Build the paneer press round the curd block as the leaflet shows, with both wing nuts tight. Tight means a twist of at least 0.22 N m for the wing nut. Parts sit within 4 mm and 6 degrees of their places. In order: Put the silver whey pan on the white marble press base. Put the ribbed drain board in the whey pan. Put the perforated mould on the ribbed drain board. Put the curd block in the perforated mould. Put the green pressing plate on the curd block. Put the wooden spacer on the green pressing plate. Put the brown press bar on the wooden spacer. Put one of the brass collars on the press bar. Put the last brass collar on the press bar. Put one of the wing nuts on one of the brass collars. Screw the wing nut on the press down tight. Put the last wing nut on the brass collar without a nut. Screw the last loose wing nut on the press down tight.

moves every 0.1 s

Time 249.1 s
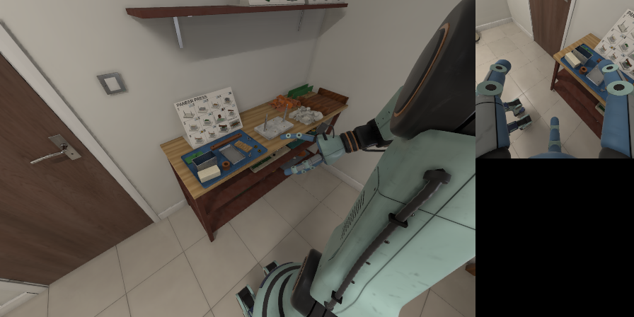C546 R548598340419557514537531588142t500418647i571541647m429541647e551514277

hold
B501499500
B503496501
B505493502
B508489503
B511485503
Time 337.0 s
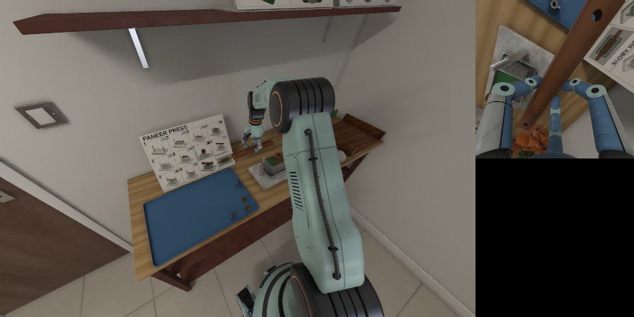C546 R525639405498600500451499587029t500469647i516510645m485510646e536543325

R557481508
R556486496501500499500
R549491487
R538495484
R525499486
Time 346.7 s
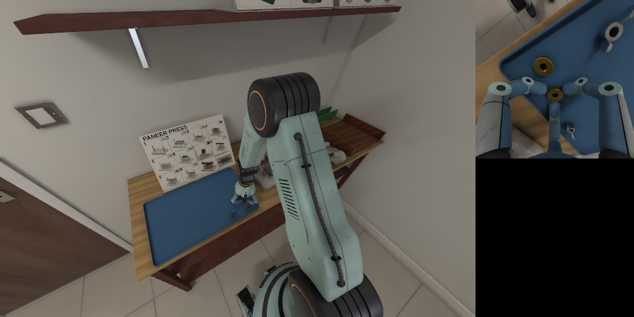C546 R511681351499600501414499551027t500478632i519511632m481510632e523539317

Ri496498501
Rt500503501i496498501m504498501
Rt500499500i500499500m500500501
Rt500500499i498498498m503499498
Rt500502497i495497496m505497496
Rt500504498i493497496m507497496
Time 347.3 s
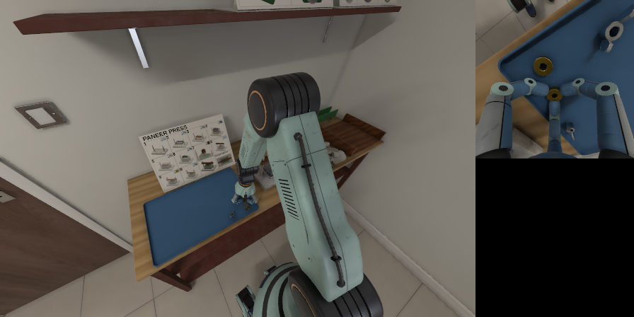C546 R511681351499600501414499551020t500481631i515508631m485508631e523539317

Ri494497497m506497497
R500500499
R500491499
R500480500
R502464501
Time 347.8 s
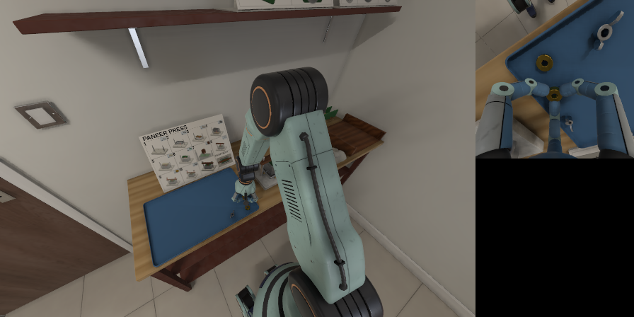C546 R511675351499600500414499551019t500482631i515508631m485508631e524536314

R504452502
R511448508
R519449516
R528454525
R535460531
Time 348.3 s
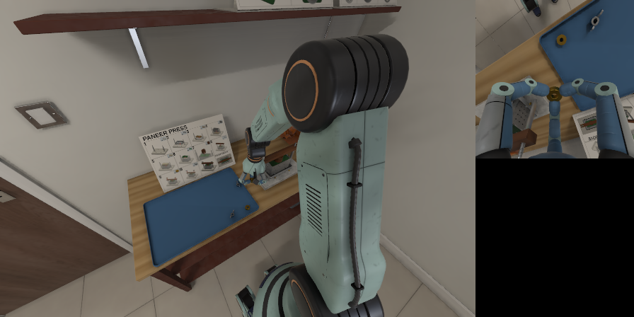C546 R521648359499600501414498551019t500482631i515508631m485508631e534524299

R538465534
R538467534
R540469536
R541472537
R542477538
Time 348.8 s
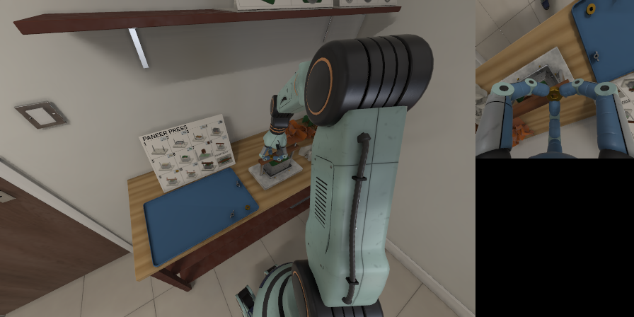C546 R543631379499600500414499551019t500482631i515508631m485508631e542524302

R543483538
R544488540
R545493540501501499500
R546497541
R545501540i494498497m505496497
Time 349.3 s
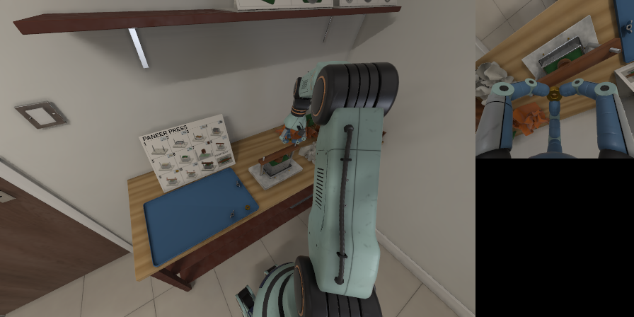C546 R568626400499600500414499551019t500482631i515508631m485508631e552534317

R540511536
R534521530
R521526518
R508525507
R500515502
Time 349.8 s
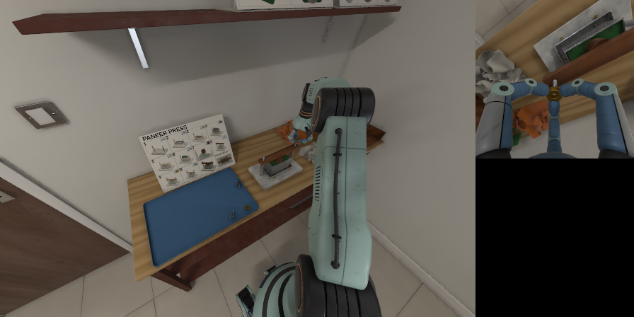C546 R581637411499600500414499551019t500482631i514508631m485508631e560549329

R499505500
hold
hold
hold
R499500500499500499500i495498498
R498501499499500498500
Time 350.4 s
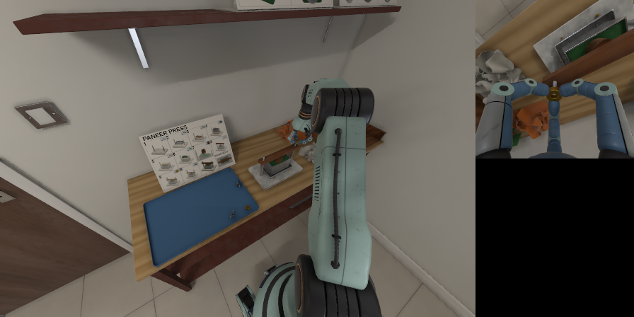C546 R581637411500600500414500551019t500482631i514508631m485508631e560549330

R498503499499500498500
R500504500
R501505500
R500506500
R500506500
